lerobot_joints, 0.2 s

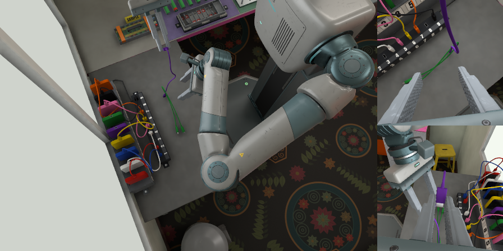R joints 85 69 -84 131 119 -44 -37, 456 -137 365, 4 82 -58, 100 -5 0, 16. L joints 74 16 -92 136 49 -95 86, 435 -40 195, 37 -22 -90, -52 -86 0, 64. Torso joints 802. Base. Camera 609 388 1226, -12 -27 -96, -91 42 0
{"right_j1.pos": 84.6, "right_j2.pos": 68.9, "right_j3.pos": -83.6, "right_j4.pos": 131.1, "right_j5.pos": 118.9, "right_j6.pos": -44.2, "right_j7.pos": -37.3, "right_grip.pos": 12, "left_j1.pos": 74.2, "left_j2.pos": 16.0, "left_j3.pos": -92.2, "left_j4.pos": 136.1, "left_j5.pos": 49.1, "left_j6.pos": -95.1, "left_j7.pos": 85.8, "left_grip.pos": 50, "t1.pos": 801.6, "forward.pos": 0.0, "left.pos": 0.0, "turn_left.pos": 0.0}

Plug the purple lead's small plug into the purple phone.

{"right_j1.pos": 88.6, "right_j2.pos": 68.7, "right_j3.pos": -79.8, "right_j4.pos": 130.5, "right_j5.pos": 123.3, "right_j6.pos": -47.9, "right_j7.pos": -34.4, "right_grip.pos": 0, "left_j1.pos": 74.2, "left_j2.pos": 15.9, "left_j3.pos": -92.2, "left_j4.pos": 136.1, "left_j5.pos": 49.1, "left_j6.pos": -95.1, "left_j7.pos": 85.8, "left_grip.pos": 50, "t1.pos": 801.6, "forward.pos": 0.0, "left.pos": 0.1, "turn_left.pos": 0.0}
